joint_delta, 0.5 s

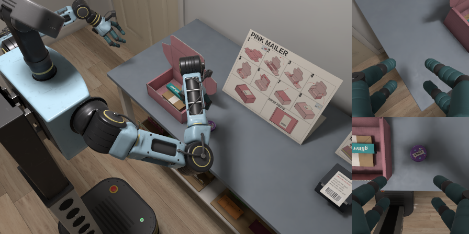R joints 44 41 -43 113 56 -108 140, 463 -189 979, 12 0 -99, -1 -100 0, 64, tips 18 -41 131, 19 40 131, -19 41 131, -19 -40 131. L joints 0 62 -1 110 74 -64 71, 504 336 966, 49 -34 -81, -58 -82 0, 39, tips 19 28 131, 19 -28 131, -19 -28 131, -19 28 131. Torso joints 753. Base. Camera -124 -754 1981, 39 46 -80, 72 -69 -4

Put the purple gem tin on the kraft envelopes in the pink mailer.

R501498499499499499501501t500500500i500500500m500500500r500500500 L499500501498501501498501t500500500i500500500m500500500r500500500 B505511479
